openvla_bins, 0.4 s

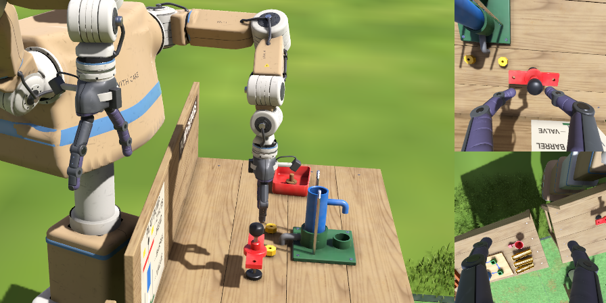R -203 20 1216, -1 92 39, 44 -34 83, 126, tips 0 -74 146, 0 74 147. L 83 143 1825, -3 92 40, 2 40 -92, 49, tips 0 33 146, 0 -33 147. Base. Camera 1034, 3 -92 -40

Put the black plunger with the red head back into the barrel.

128 128 128 128 128 128 255 128 128 128 128 128 128 122 133 124 128 142 134 99 128 128 128 128 128 128 128 128 128
